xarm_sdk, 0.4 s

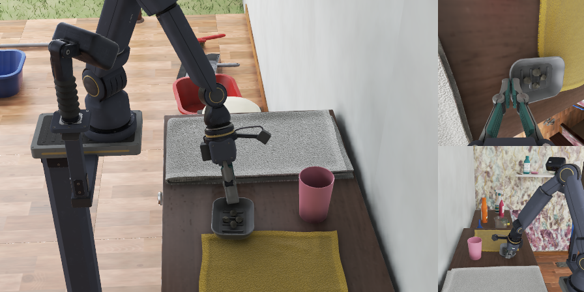R 393 -269 983, 16 -39 -91, -9 -92 38, 3. Camera 306 -1432 1970, 4 81 -59, 100 -5 0
arm.set_servo_cartesian([393.2, -268.6, 983.1, 157.0, -10.5, -1.1])
arm.set_gripper_position(27)

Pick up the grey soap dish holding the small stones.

arm.set_servo_cartesian([405.0, -262.8, 1049.7, 157.9, -11.3, -0.2])
arm.set_gripper_position(0)
